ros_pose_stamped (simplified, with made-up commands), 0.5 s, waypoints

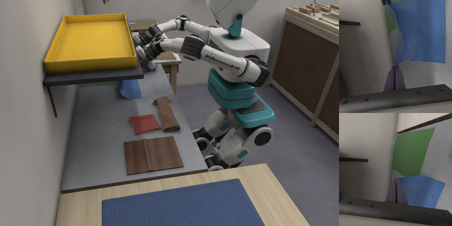R 605 -304 140, 81 9 -57, -58 1 -82, 2. L 609 -87 144, 82 -1 -58, -58 1 -82, 2. Base. Camera 657 1172 756, -19 -80 -56, -97 22 1
right_pose: {position: {x: 0.6049, y: -0.3039, z: 0.1396}, orientation: {x: -0.639, y: 0.616, z: -0.296, w: 0.354}}
right_gripper: {position: 0.0023}
left_pose: {position: {x: 0.6090, y: -0.0872, z: 0.1439}, orientation: {x: -0.624, y: 0.632, z: -0.326, w: 0.322}}
left_gripper: {position: 0.0019}
base: {forward: 0.0000, left: 0.0000, turn_left: 0.000}

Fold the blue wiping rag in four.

right_pose: {position: {x: 0.6238, y: -0.3047, z: 0.1073}, orientation: {x: -0.638, y: 0.616, z: -0.296, w: 0.354}}
right_gripper: {position: 0.0055}
left_pose: {position: {x: 0.6278, y: -0.0875, z: 0.1139}, orientation: {x: -0.624, y: 0.632, z: -0.327, w: 0.322}}
left_gripper: {position: 0.0000}
